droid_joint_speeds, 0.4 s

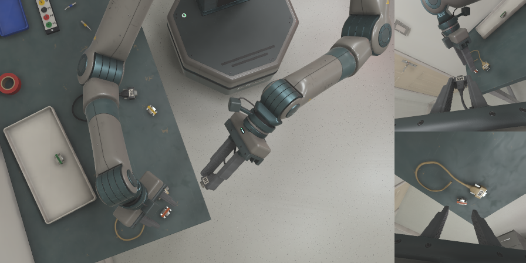R joints 38 44 -5 83 56 -98 -30, 686 -516 61, 35 20 -92, -54 84 -2, 60. L joints 59 -11 -62 82 36 -54 151, 645 -372 168, 41 -78 -48, -78 -4 -62, 33. Torso joints 664. Camera 668 -414 1161, -14 5 -99, 34 94 0

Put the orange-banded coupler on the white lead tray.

[-0.02, -0.01, 0.02, 0.01, 0.01, 0.02, 0.01, 0.53, 0.00, 0.00, 0.00, 0.00, 0.00, 0.00, 0.00, 1.00, 0.000]
